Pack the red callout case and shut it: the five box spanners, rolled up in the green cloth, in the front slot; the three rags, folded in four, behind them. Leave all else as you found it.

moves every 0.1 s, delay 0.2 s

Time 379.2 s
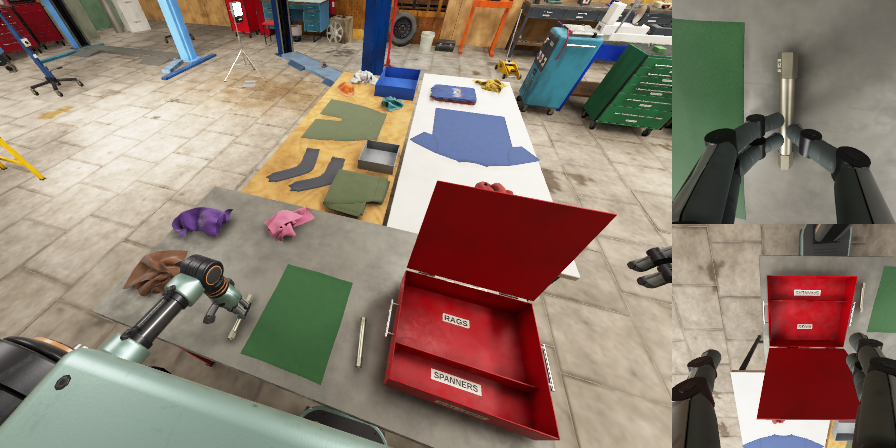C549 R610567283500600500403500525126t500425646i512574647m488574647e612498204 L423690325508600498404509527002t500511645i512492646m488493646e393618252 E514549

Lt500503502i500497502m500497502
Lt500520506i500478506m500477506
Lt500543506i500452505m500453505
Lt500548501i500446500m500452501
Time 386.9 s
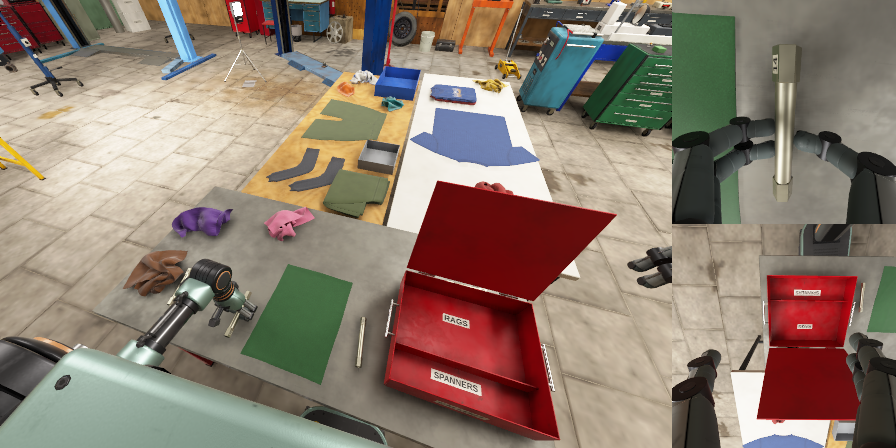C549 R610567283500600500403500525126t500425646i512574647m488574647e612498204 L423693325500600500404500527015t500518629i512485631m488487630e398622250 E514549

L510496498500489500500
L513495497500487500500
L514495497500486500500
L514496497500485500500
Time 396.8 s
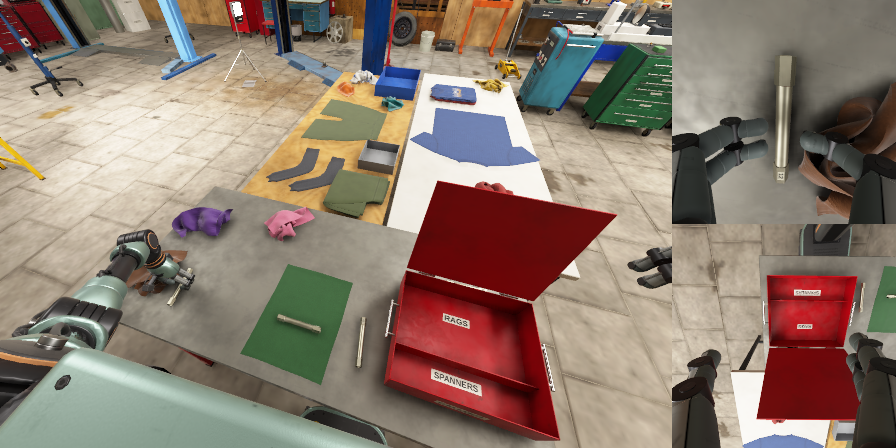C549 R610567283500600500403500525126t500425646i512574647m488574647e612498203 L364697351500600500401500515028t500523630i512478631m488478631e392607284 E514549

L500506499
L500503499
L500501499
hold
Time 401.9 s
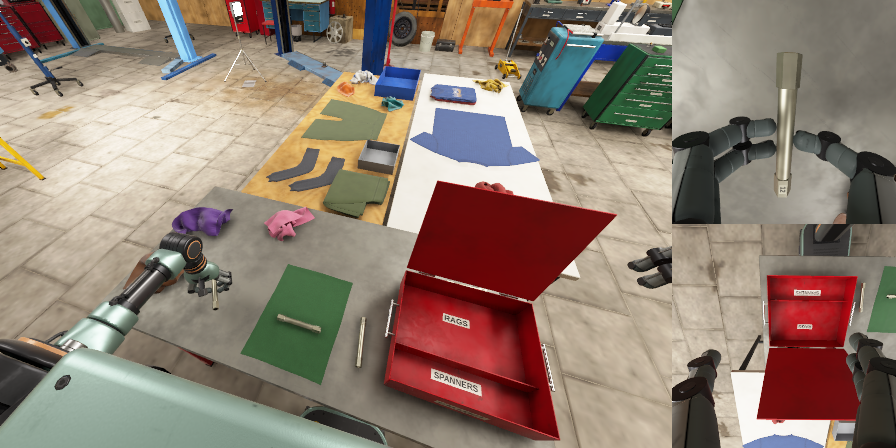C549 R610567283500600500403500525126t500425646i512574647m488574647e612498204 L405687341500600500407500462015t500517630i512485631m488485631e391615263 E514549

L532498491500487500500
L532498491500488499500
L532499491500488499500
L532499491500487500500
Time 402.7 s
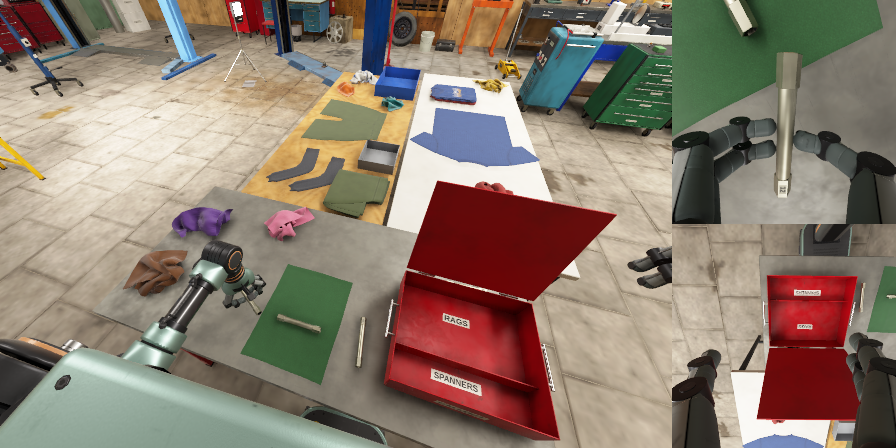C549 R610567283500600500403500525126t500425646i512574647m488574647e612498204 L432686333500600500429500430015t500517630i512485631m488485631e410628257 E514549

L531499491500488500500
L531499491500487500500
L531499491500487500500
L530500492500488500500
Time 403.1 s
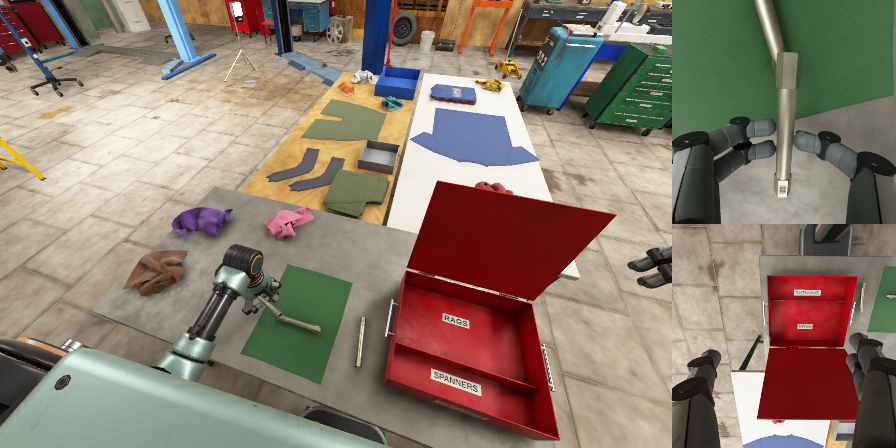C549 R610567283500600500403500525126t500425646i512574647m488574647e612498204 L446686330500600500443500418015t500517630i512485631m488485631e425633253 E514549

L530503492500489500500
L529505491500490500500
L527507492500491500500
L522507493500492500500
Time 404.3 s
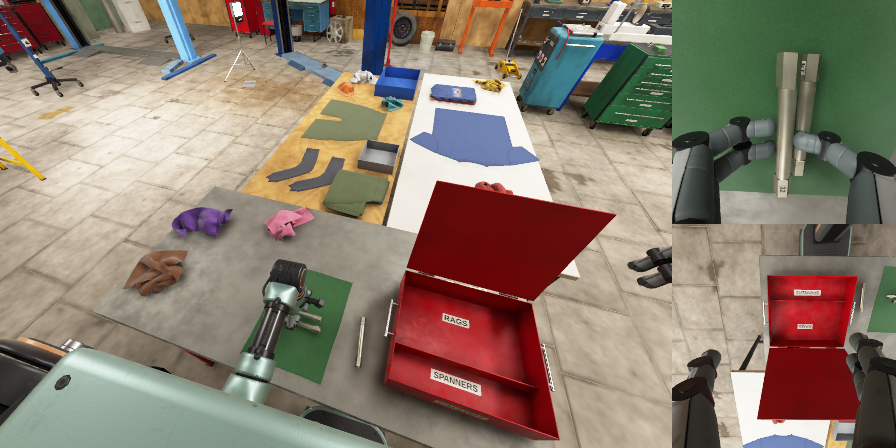C549 R610567283500600500403500525126t500425646i512574647m488574647e612498204 L470693324500600500469500405015t500517630i512485631m488485631e450634247 E514549

L500503499
L500502500
hold
hold
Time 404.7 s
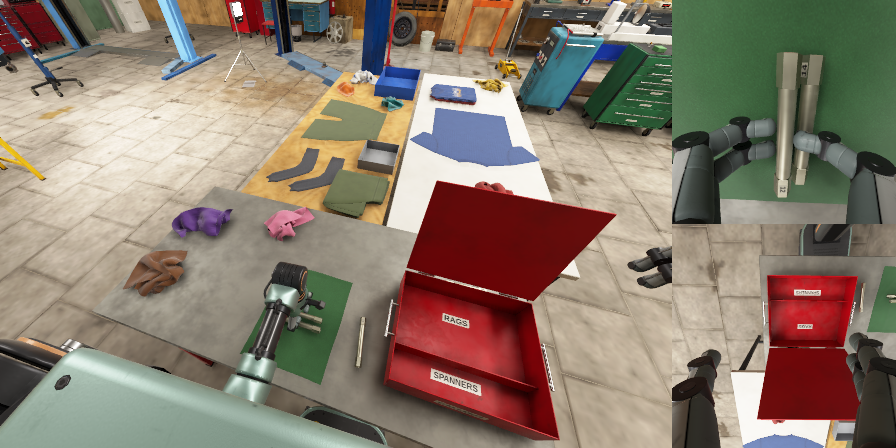C549 R610567283500600500403500525126t500425646i512574647m488574647e612498204 L470695324500600500469500405015t500517630i512485631m488485631e450634247 E514549

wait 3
L498500499
hold
L498499499
hold
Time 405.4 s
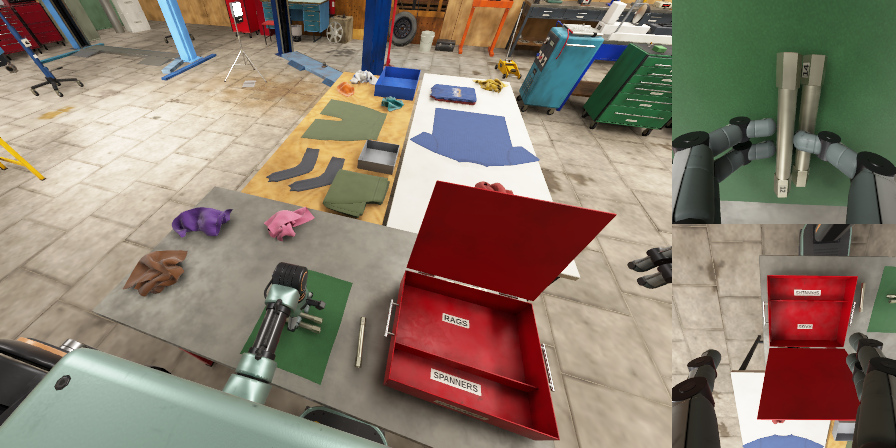C549 R610567283500600500403500525126t500425646i512574647m488574647e612498204 L470695324500600500469500405015t500517630i512485631m488485631e450634247 E514549

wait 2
Lt500499500i500501500m500501500
Lt500501500i500499500m500499500
Lt500502500i500498500m500498500
Lt500505500i500494500m500494500
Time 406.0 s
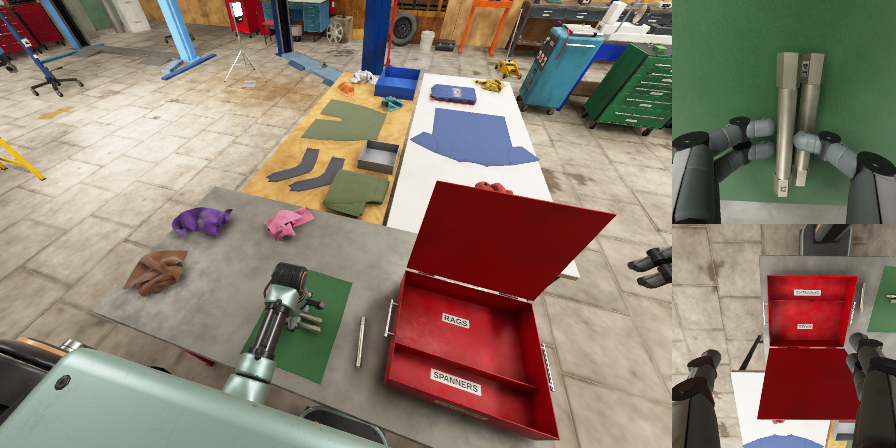C549 R610567283500600500403500525126t500425646i512574647m488574647e612498204 L470695324500600500469500405014t500517630i512485631m488485631e450634247 E514549

hold
Lm500496500
hold
hold
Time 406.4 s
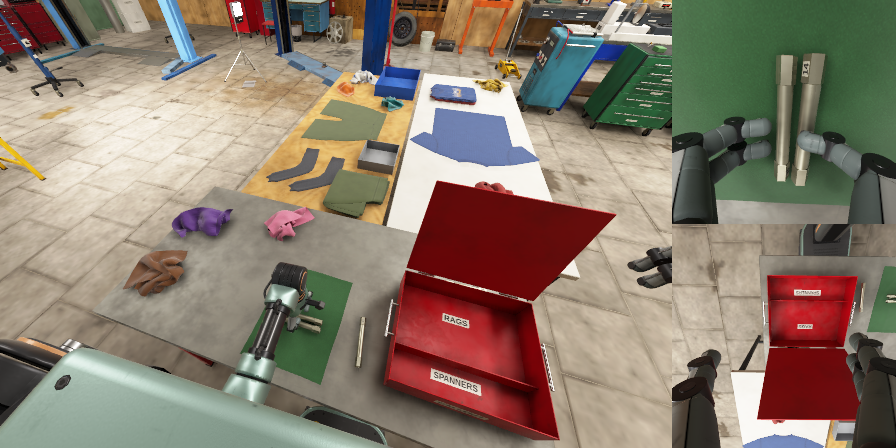C549 R610567283500600500403500525126t500425646i512574647m488574647e612498204 L470695324500600500469500405025t500522630i512480631m488480631e450634247 E514549

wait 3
L499492499t500501500i500499500m500499500
L498482499501500500500
L497472500503501500500t500501500i500499500
L496466501504503500500
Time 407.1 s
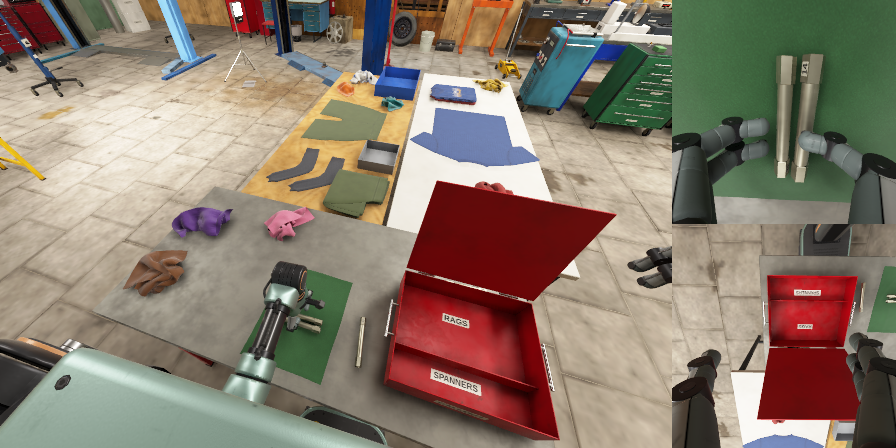C549 R610567283500600500403500525126t500425646i512574647m488574647e612498204 L470692324500600500469500405026t500522630i512479631m488479631e450634246 E514549

L494464503507506499500
L491464506510508499500
L489467509511508499500
L488466513511508499500
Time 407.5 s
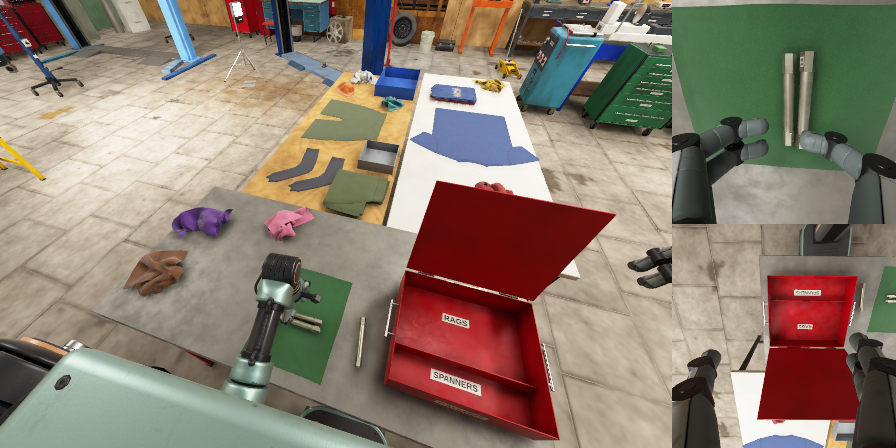C549 R610567283500600500403500525126t500425646i512574647m488574647e612498204 L468677326502599511462511408027t500523629i512478631m488478631e450633243 E514549

L486468516511509499500
L484469519511509499500
L484473519510507499500
L485477518508506499500
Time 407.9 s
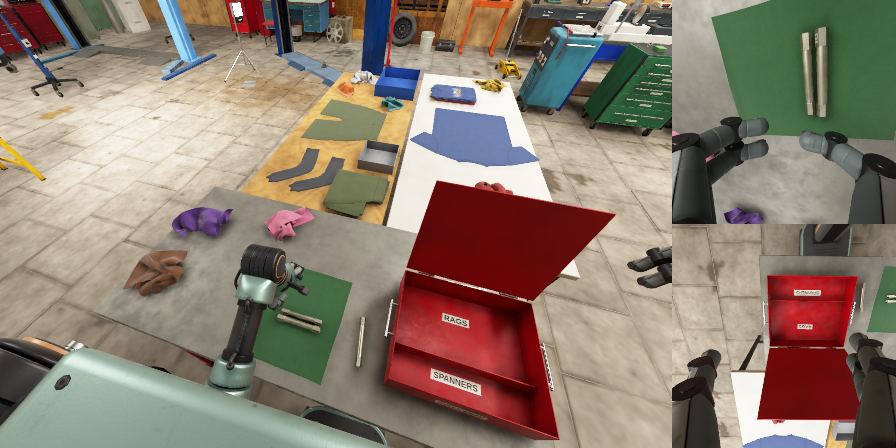C549 R610567283500600500403500525126t500425646i512574647m488574647e612498204 L462663333506596527451526417027t500523630i512478631m488478631e440634245 E514549

L488483515506505499500
L491488511505504499500
L495494505
hold
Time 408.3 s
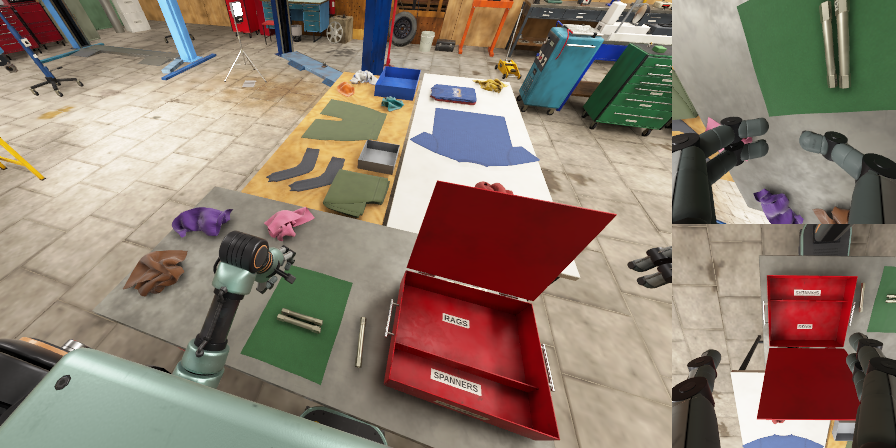C549 R610567283500600500403500525126t500425646i512574647m488574647e612498204 L458655340510593536445535424027t500523630i512478631m488478631e427633251 E514549

hold
hold
hold
L499499499 E493500
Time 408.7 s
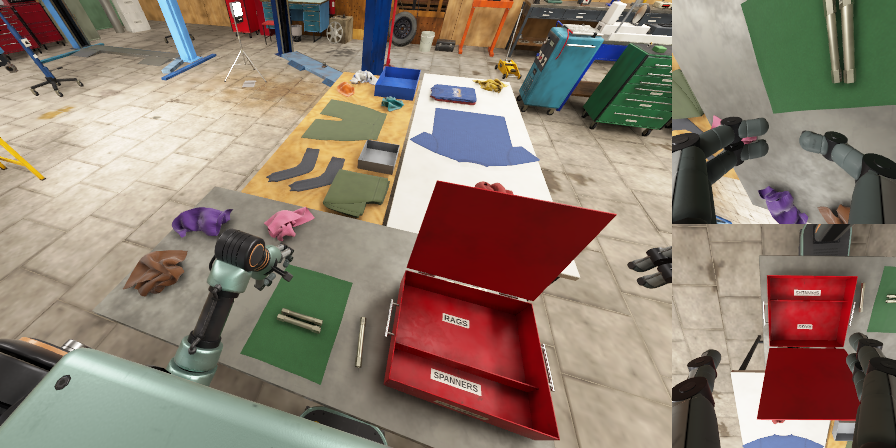C549 R610567283500600500403500525126t500425646i512574647m488574647e612498204 L457654341510593536445535425027t500523630i512478631m488478631e426633252 E514549

E473500
E443500
E410500
E381500
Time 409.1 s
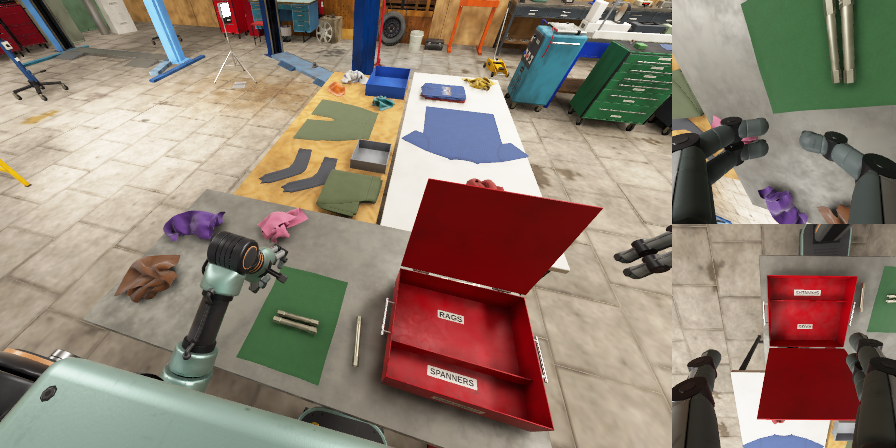C549 R604567293500600500401500516126t500425646i512574647m488574647e614498215 L447654336506593537452535419027t500523630i512478631m488478631e424633245 E509549

E361500
E351500
E352500
E365500
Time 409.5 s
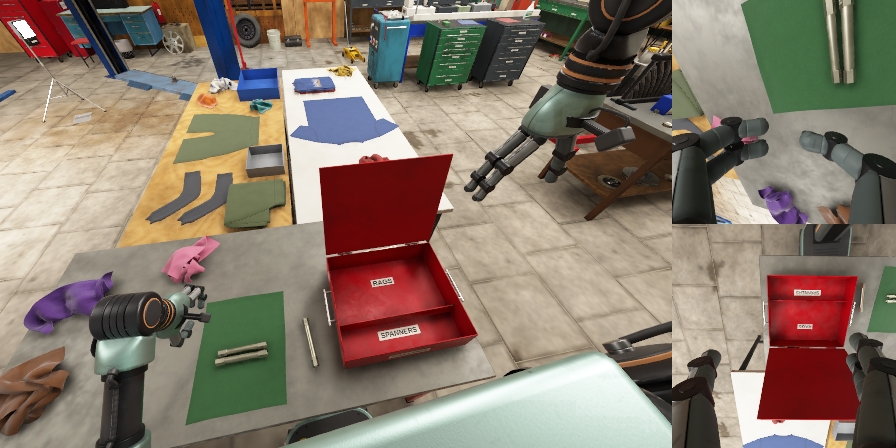C549 R555567340500600500408500461126t500425646i512574647m488574647e604498279 L398654293486593535502535406027t500523630i512478631m488478631e427633204 E477549

E388500
E420500
E455500
hold
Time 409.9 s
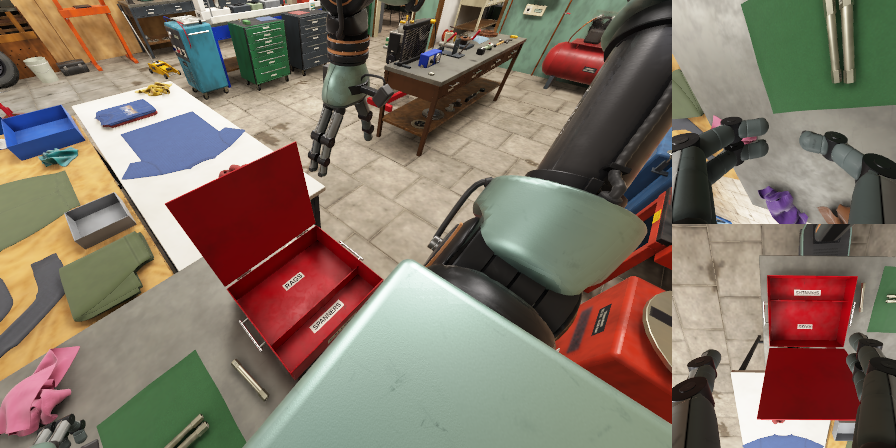C549 R491567354500600500440500420126t500425646i512574647m488574647e565498326 L380654235470593523549535420027t500523630i512478631m488478631e450633172 E447549

hold
hold
hold
hold
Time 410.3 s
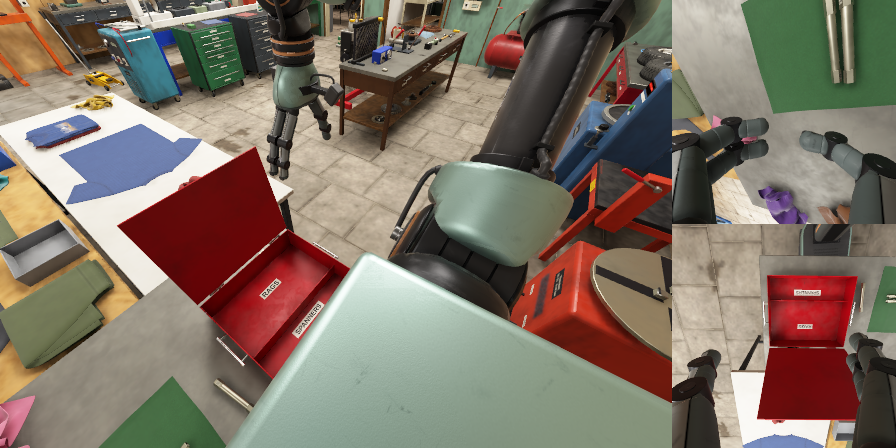C549 R483567353500600500445500416126t500425646i512574647m488574647e558498330 L380654227469593521554535424027t500523630i512478631m488478631e454633169 E443549

hold
B499499500
B496492500
B491481500
B485470500
B480459500
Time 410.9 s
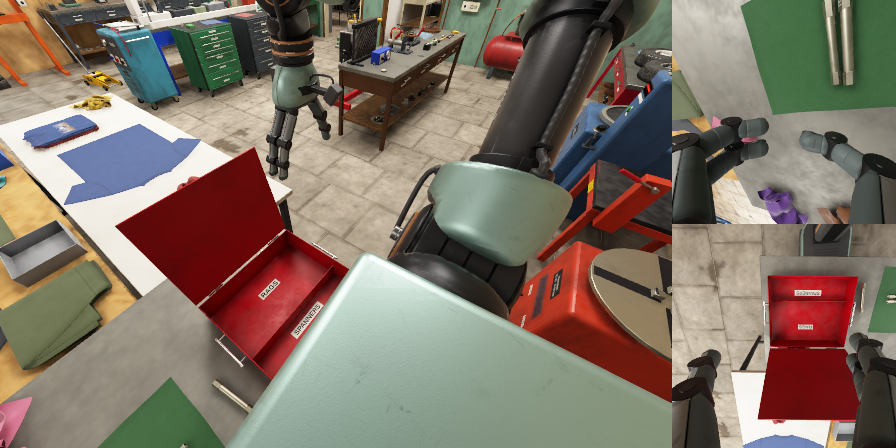C549 R483567354501600500445501416126t500425646i512574647m488574647e561498332 L380655228469593521554535424027t500523630i512478631m488478631e456633170 E443549

B477452500
B474446500
B472443500
B473445501
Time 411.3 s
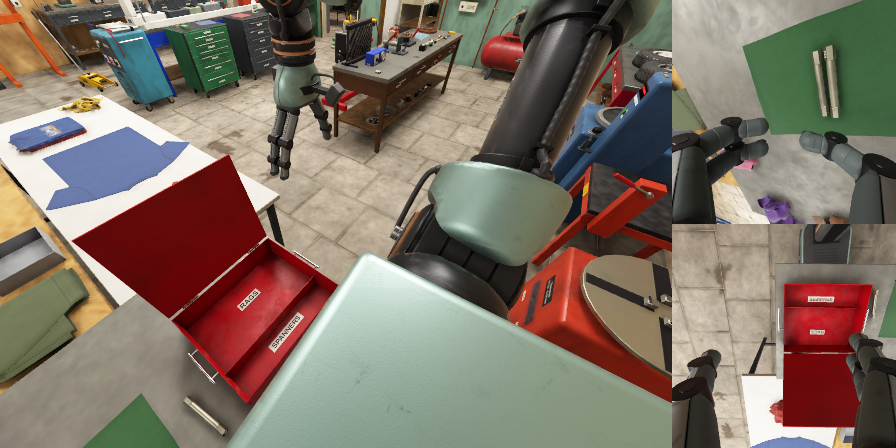C549 R483567353500600500445500416126t500425646i512574647m488574647e559499331 L380654227469593521554535424027t500523630i512478631m488478631e454633169 E443549

B475448500
B477453500
B481460500
B485469500
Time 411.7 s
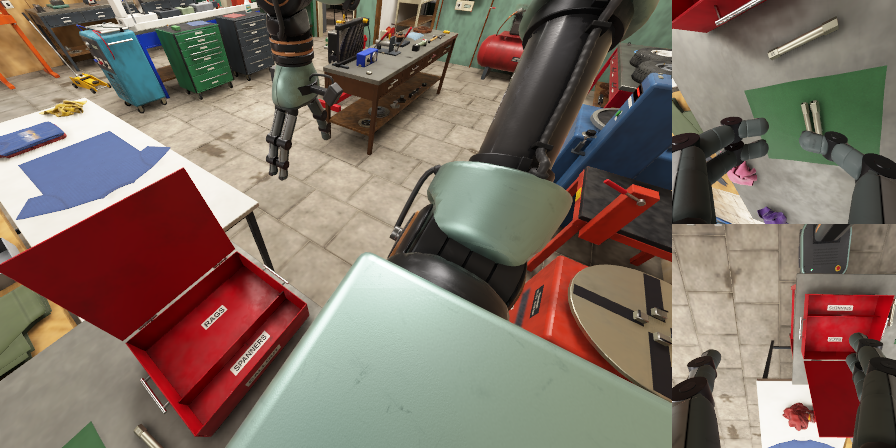C549 R482567353500600500445500416126t500425646i512574647m488574647e557498330 L379654227469593521554535424027t500523630i512478631m488478631e453633168 E443549

B490480500
B496492500
B499494500
B500487500
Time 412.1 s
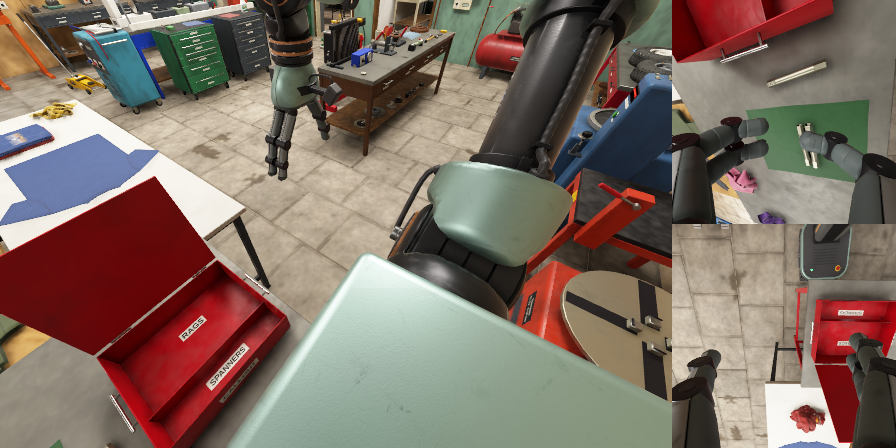C549 R482567353500600500445499416126t500425646i512574647m488574647e555497328 L378654226468593520554535424027t500523630i512478631m488478631e451633167 E443549

B499474500
B499463500
B498453500
B498445500
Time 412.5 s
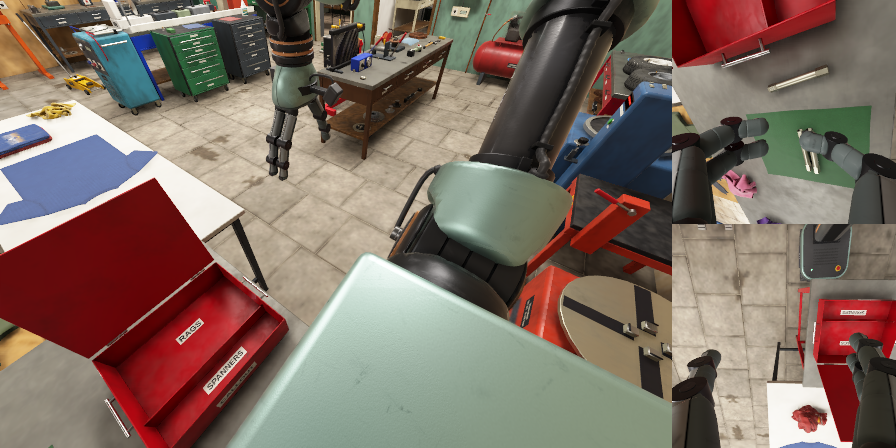C549 R483566354501600501445501416126t500425646i512574647m488574647e561499333 L381655228469593521554535424027t500523630i512478631m488478631e456633172 E443549

B498439501
B498437501
B498435500
B498434500
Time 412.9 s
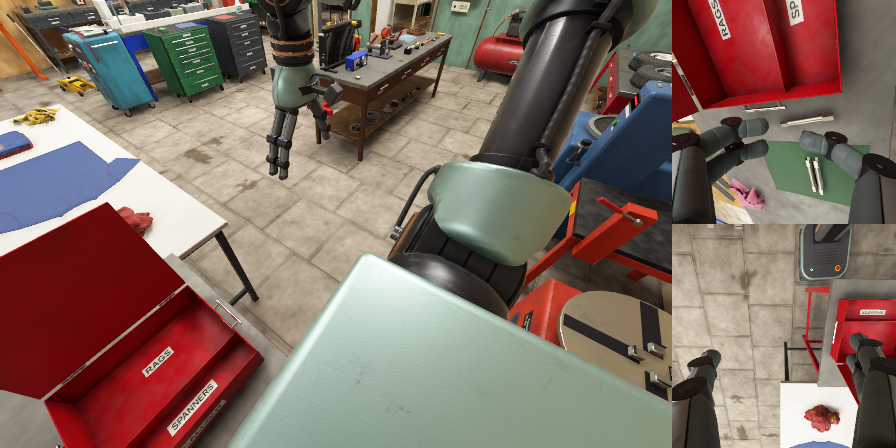C549 R483567353500600500445500416126t500425646i512574647m488574647e557498330 L379654227469593521554535424027t500523630i512478631m488478631e453633168 E443549

B498437501
B498441500
B499447500
B499454500
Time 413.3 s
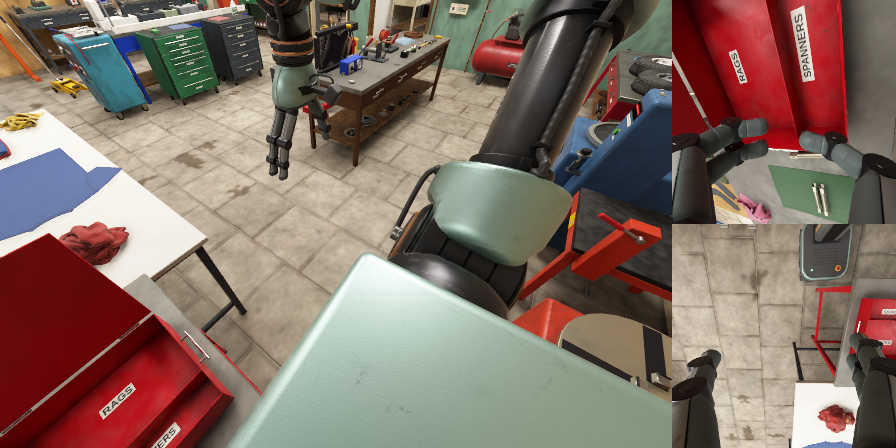C549 R483567353500600500445500416126t500425646i512574647m488574647e558498329 L379654227469593521554535424027t500523630i512478631m488478631e453633168 E443549

B499462500
B499473500
B500484500
hold
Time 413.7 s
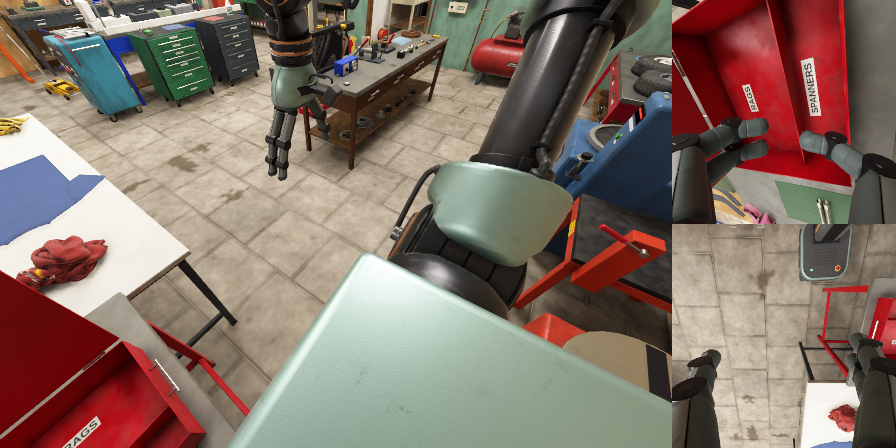C549 R482567353500600500445500416126t500425646i512574647m488574647e557497328 L379654226469593520554535424027t500523630i512478631m488478631e453633167 E443549

hold
hold
hold
hold
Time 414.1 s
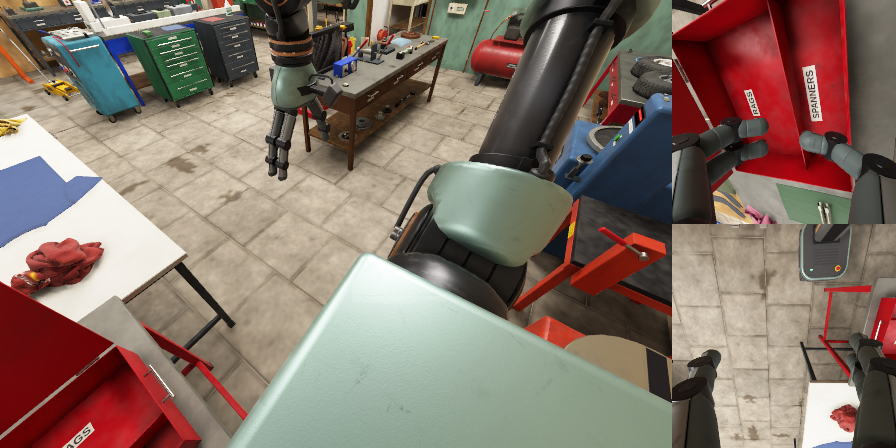C549 R483567353500600500445500416126t500425646i512574647m488574647e558498330 L379655227469593521554535424027t500523630i512478631m488478631e454633169 E443549

hold
hold
R500500498499500501500
R496503494498499502500
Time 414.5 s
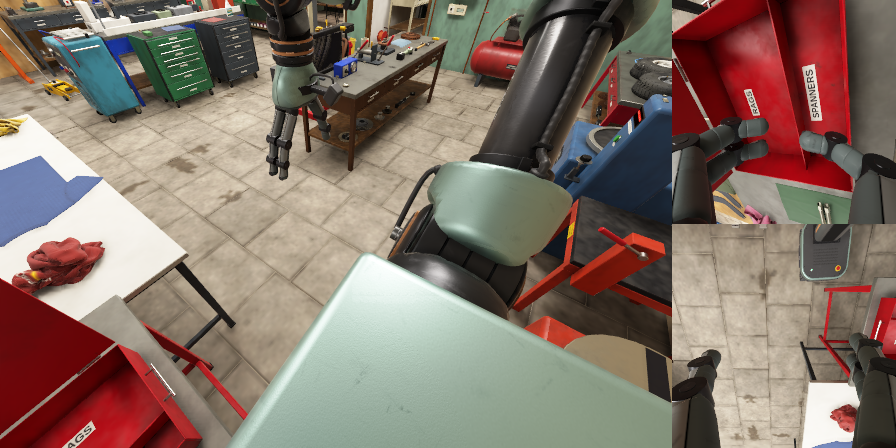C549 R483567353500600500445500416126t500425646i512574647m488574647e558498330 L379654227469593521554535424027t500523630i512478631m488478631e453633168 E443549

R492506491496497503500
R489509490494496505500
R485512488492496508500
R483515485490496510500
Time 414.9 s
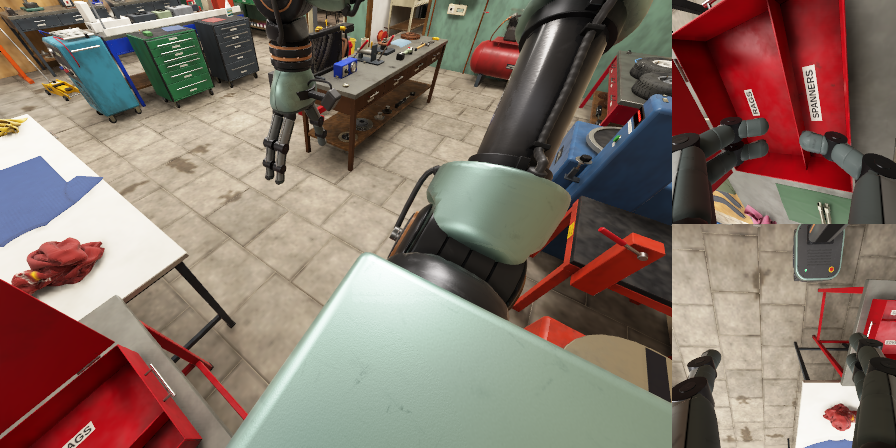C549 R479570351495600494449492415126t500425646i512574647m488574647e558500333 L380654227469593521554535424027t500523630i512478631m488478631e454633169 E443549

R480516482488496511500
R477516479487495513500
R474515476486496515500
R471515474484497517500
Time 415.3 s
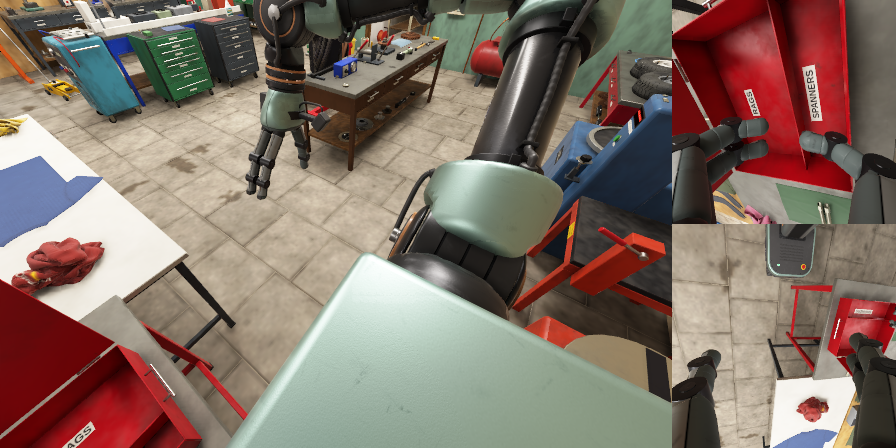C549 R470577343480595476457470415126t500425646i512574647m488574647e558506338 L379654227469593521554535424027t500523630i512478631m488478631e454633169 E443549

R470512474483499519500
R470509476483501520500
R469507477482503521500
R470505481482507520500
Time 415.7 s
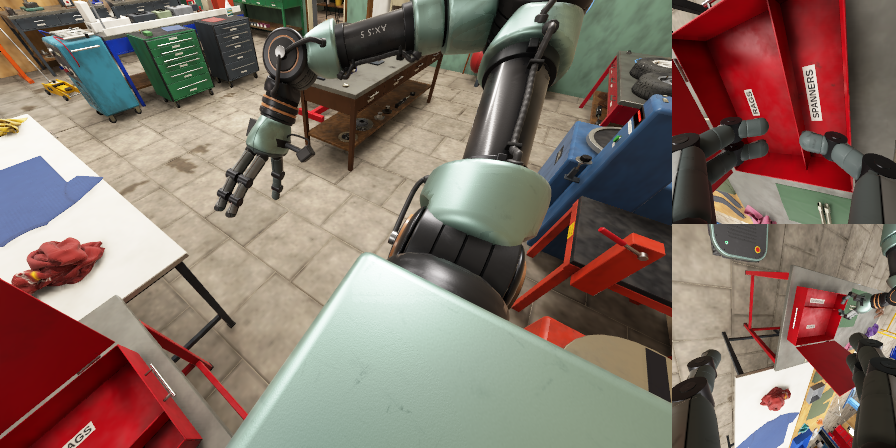C549 R456582332457577454472440425126t500425646i512574647m488574647e558519347 L380654227469593521554535424027t500523630i512478631m488478631e454633169 E443549

R470503485482510520500
R472503491482513519500
R475504498482517518500
R478508504483521515500e511555504
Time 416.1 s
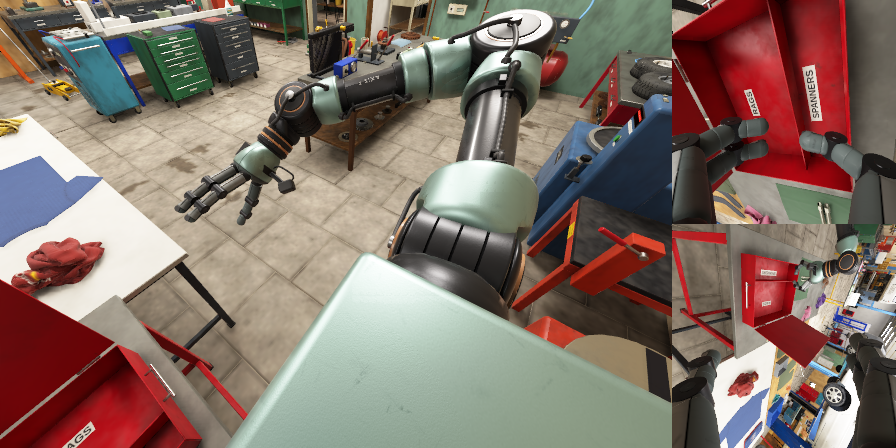C549 R442584326431547445484416448126t500425646i512574647m488574647e559534352 L380654227469593521554535424027t500523630i512478631m488478631e454633169 E443549

R483512511484523512500e510547499
R488519517485525508500e511547495
R493526521486527503500e513548490
R499533524487528499500e513546486
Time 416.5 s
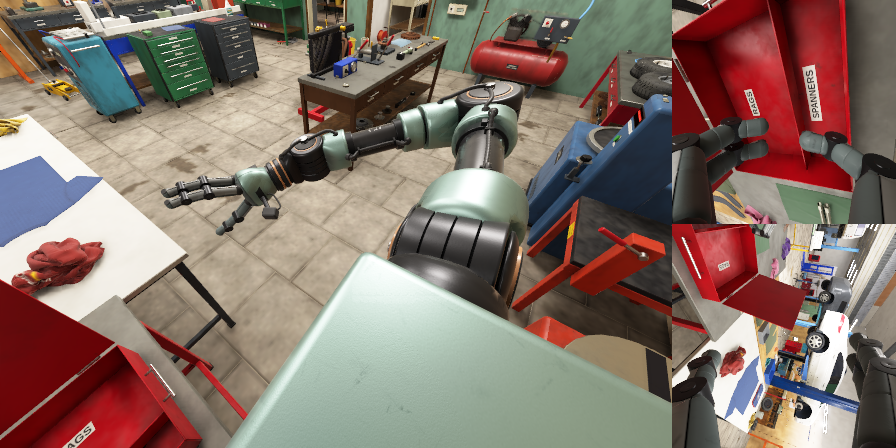C549 R434589332409520464488404476126t500425646i512574647m488574647e564557352 L380654227469593521554535424027t500523630i512478631m488478631e454633169 E443549

R505538525488527496500e514543483
R511542525490527492500e513541480
R515543523492525489500e511538478
R518541520494523487500e509536478
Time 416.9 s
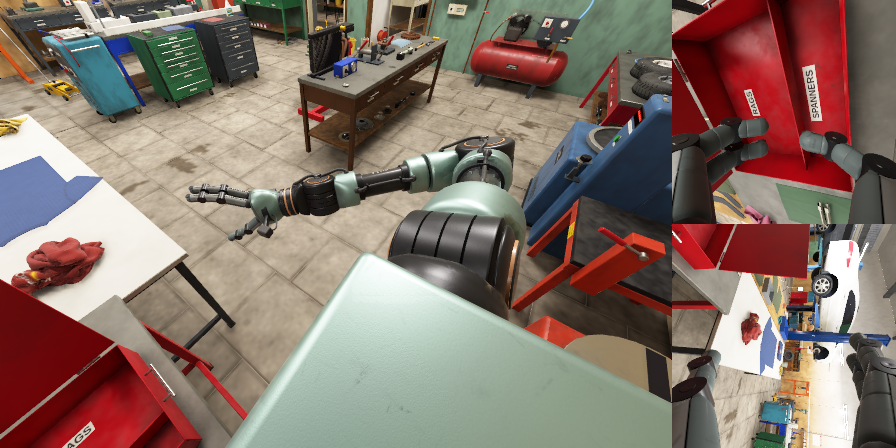C549 R435605344402521500479402500126t500425646i512574647m488574647e570577345 L380654227469593521554535424027t500523630i512478631m488478631e454633169 E443549

R519538517495521486500e506533478
R519535514496518485500
R520533510496516485500
R520530507496514485500
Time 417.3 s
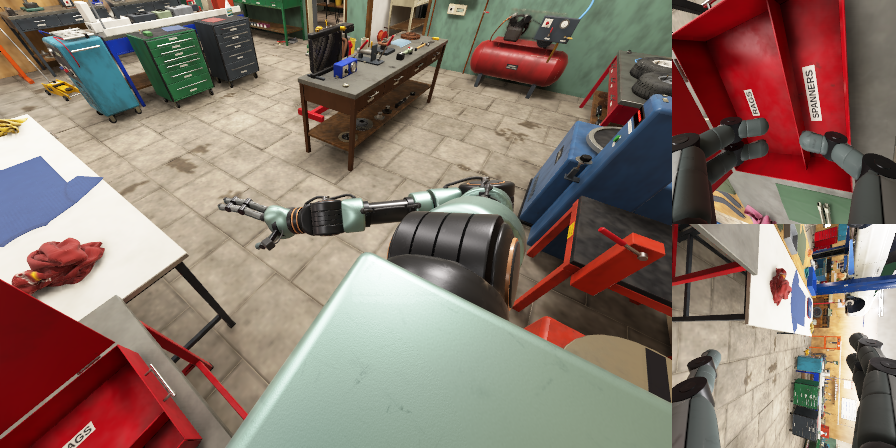C549 R443624353413542527462409518126t500425646i512574647m488574647e573592335 L379655227469593521554535424027t500523630i512478631m488478631e454633169 E443549

R520527503496512485500
R520525499495510485500
R520524496495508485500
R519522493494506485500
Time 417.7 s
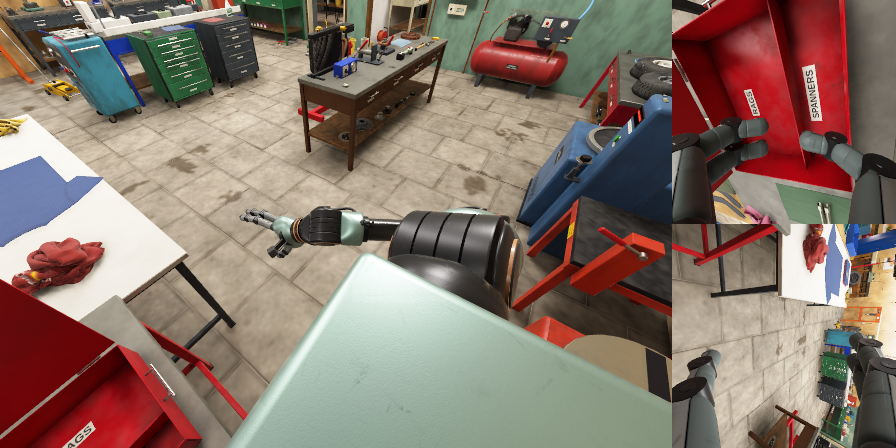C549 R452637355431561538448421532126t500425646i512574647m488574647e571603326 L379654227469593521554535424027t500523630i512478631m488478631e454633169 E443549

R517518490494505486500
R516517487493504487500
R515515484493503488500
R514512484493501488500
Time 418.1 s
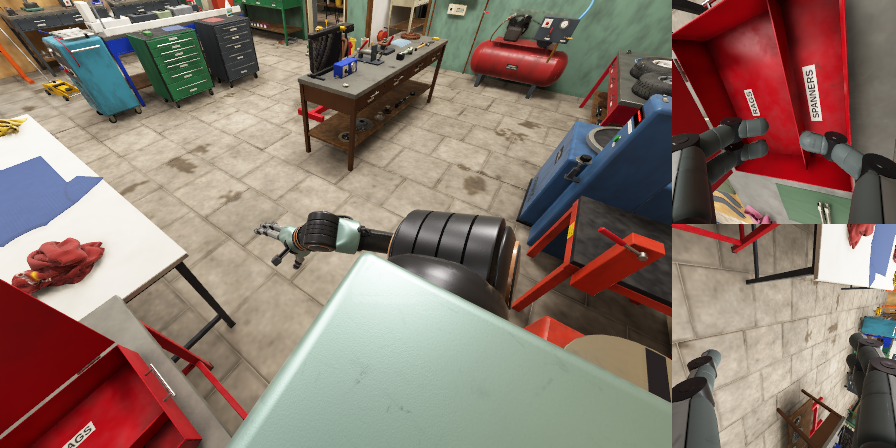C549 R460647351448578536436437543126t500425646i512574647m488574647e568612319 L379655227469593521554535424027t500523630i512478631m488478631e454633169 E443549

R512510483494500489500
R510509484494500491500
R510507485494500492500
R509505487495499493500
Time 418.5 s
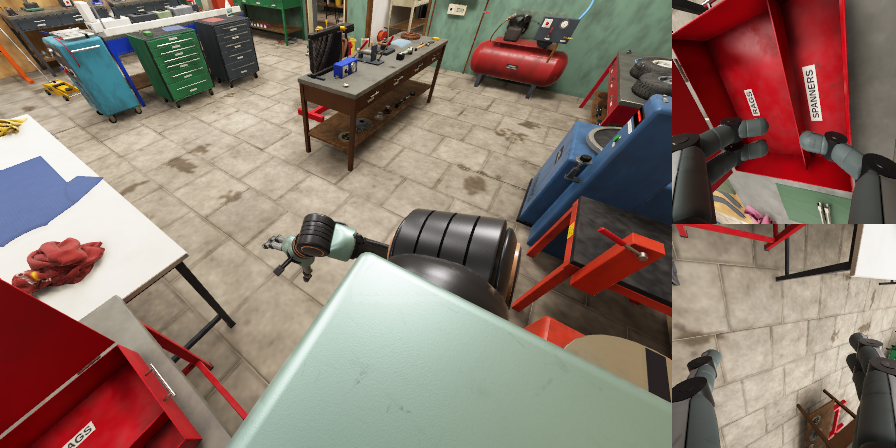C549 R465652344462588528427453549126t500425646i512574647m488574647e563618312 L379655227469593521554535424027t500523630i512478631m488478631e454633169 E443549

R507504488495499495500
R506503489496499496500
R505502491497499496500
R503501494
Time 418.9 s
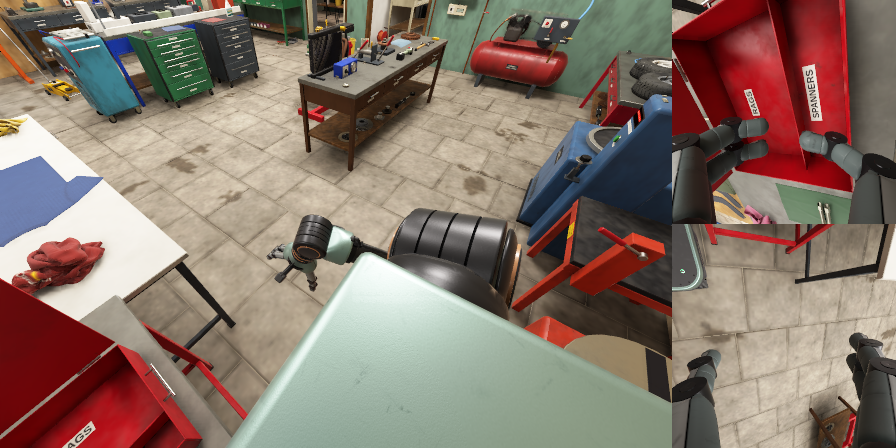C549 R468654339469593521423463551126t500425646i512574647m488574647e561621309 L379655227469593521554535424027t500523630i512478631m488478631e454633169 E443549

R502500497499500499500
hold
R501499499
hold
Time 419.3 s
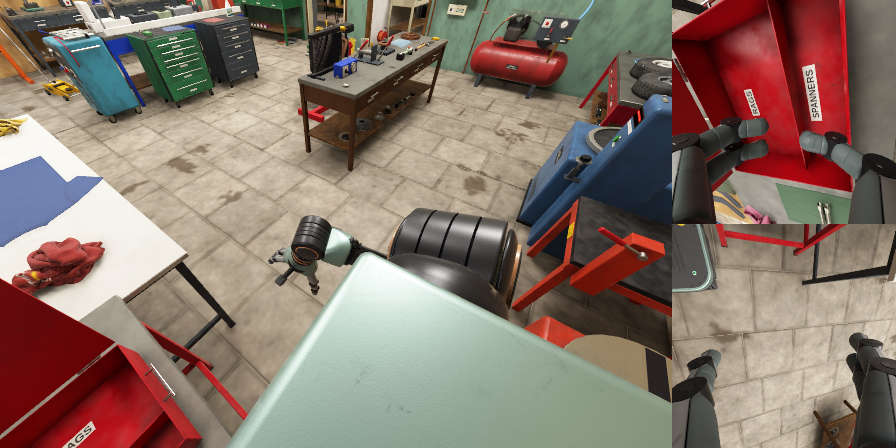C549 R469655337471594519422466552126t500425646i512574647m488574647e560622308 L380655227469593521554535424027t500523630i512478631m488478631e454633169 E443549

hold
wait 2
R501499498
R501498498
hold
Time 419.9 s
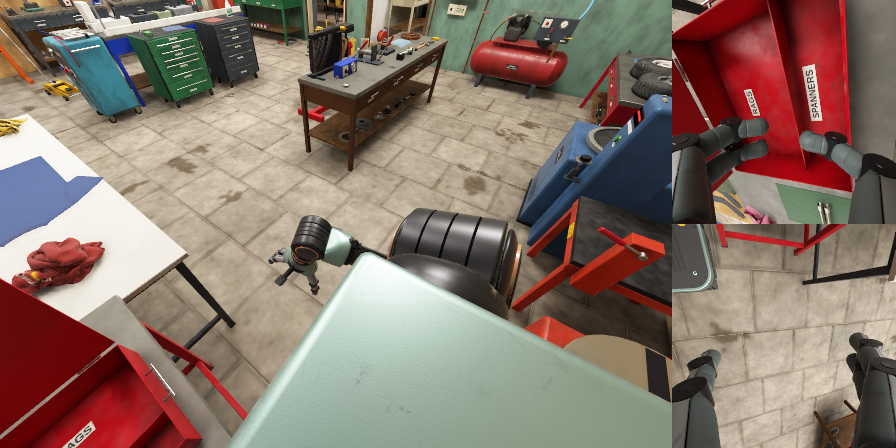C549 R469655337471594519422466552126t500425646i512574647m488574647e560622308 L379655227469593521554535424027t500523630i512478631m488478631e454633169 E443549

hold
R501499499
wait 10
E508501
E532505
E565510
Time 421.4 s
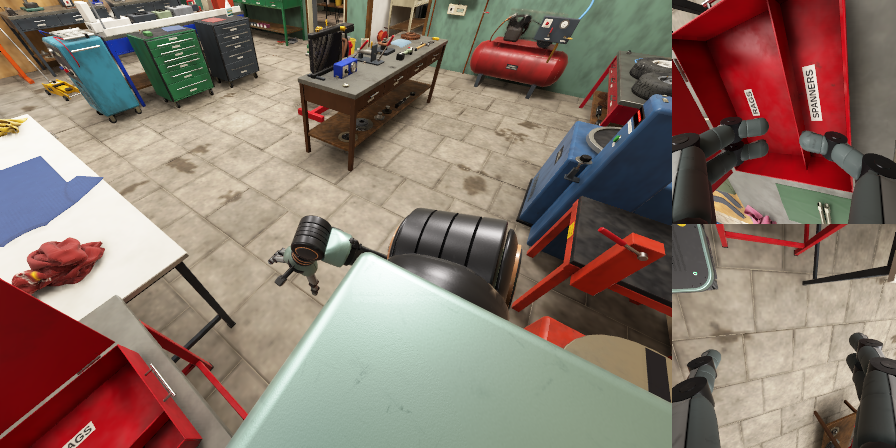C549 R470655337471594519422466552126t500425646i512574647m488574647e560622307 L379655228469593521554535423027t500523630i512478631m488478631e453633169 E443549

E595514
E611517
E607516
E585513
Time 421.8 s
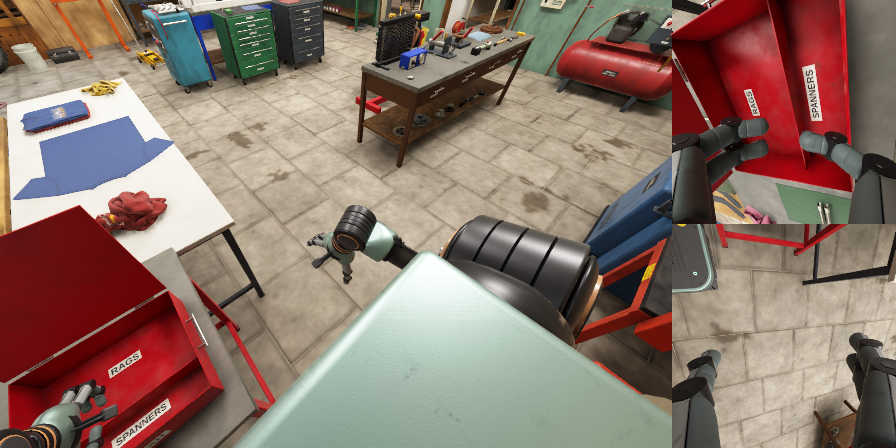C552 R507654341479594527444466575126t500425646i512574647m488574647e582621282 L386653268478593530525535410027t500523630i512478631m488478631e436632188 E463552

E551508
hold
hold
hold
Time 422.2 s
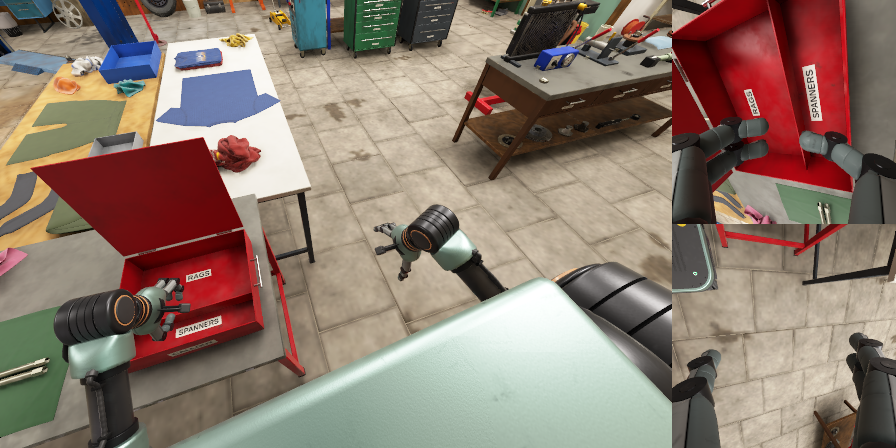C555 R538653334488594532468466588126t500425646i512574647m488574647e594620256 L401653299487593535498535406027t500523630i512478631m488478631e426631208 E479554

hold
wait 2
B500499501
B501492507
B503480516
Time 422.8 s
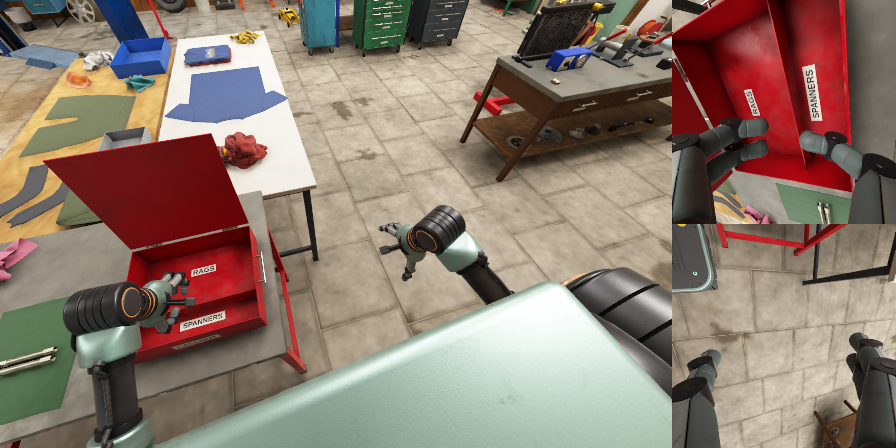C555 R539653334488594532469466588126t500425646i512574647m488574647e594620255 L402653300488593535497535406027t500523630i512478631m488478631e426631209 E480554

B506467526
B508455534
B509446540
B510440546
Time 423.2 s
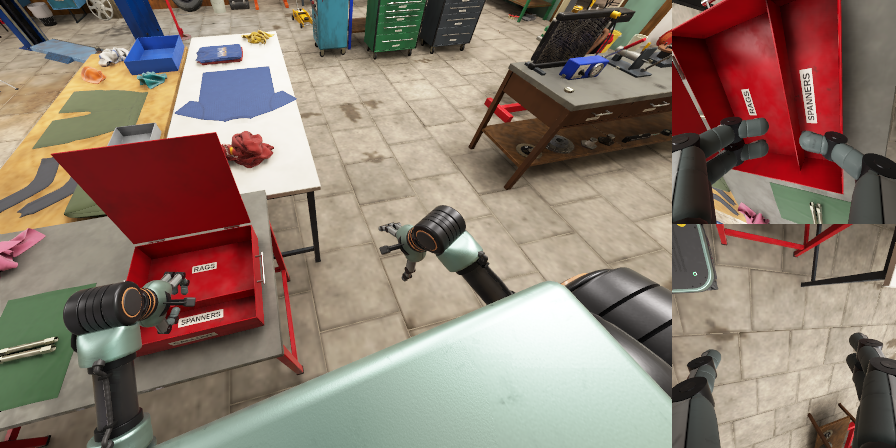C555 R540652334489594533468465588126t500425646i512574647m488574647e596620257 L403653300488593536497535407027t500523630i512478631m488478631e428631210 E480554

B511438548
B512438549
B512440547
B510445544
